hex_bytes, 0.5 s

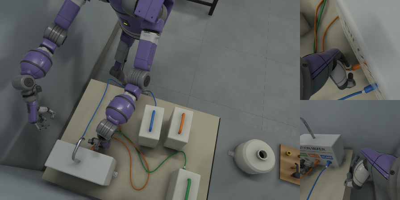R -431 938 290, 56 82 -13, -37 10 -92, 12, tips 18 28 106, 18 66 107, 7 43 74, -10 40 66. L -234 1016 199, -79 62 4, -60 -78 19, 12, tips 17 -28 106, 17 -66 108, 6 -43 74, -10 -40 66. Base. Camera 1840, 5 91 41, 100 -5 0

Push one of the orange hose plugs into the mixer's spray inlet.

7AE6F97E7800800800DEA8008008008008008008008008008008008006EF8287FB800800800DFD8008008008008008008008008008008008008E2867800
